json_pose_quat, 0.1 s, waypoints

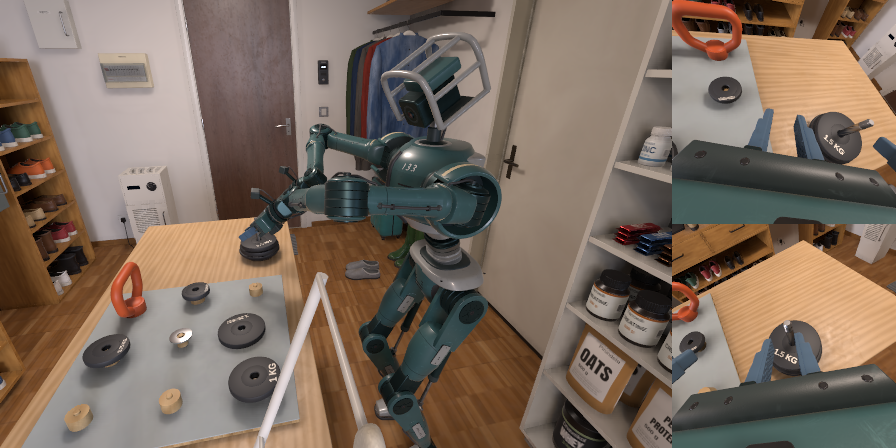R 502 -214 178, 74 -30 -60, -37 -93 1, 30. L 576 -65 173, 71 -36 -60, -42 -91 5, 30. Base. Camera 500 898 632, -19 -89 -42, -98 21 -1
{"right": {"position": [0.502, -0.214, 0.178], "rotation": [0.088, 0.879, -0.168, 0.437], "gripper": 0.030}, "left": {"position": [0.576, -0.065, 0.173], "rotation": [0.119, 0.876, -0.179, 0.431], "gripper": 0.030}, "base": [0.000, 0.000, 0.000]}

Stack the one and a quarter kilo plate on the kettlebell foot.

{"right": {"position": [0.542, -0.120, 0.148], "rotation": [0.012, 0.895, -0.032, 0.445]}, "left": {"position": [0.555, 0.032, 0.143], "rotation": [0.044, 0.896, -0.039, 0.441]}}
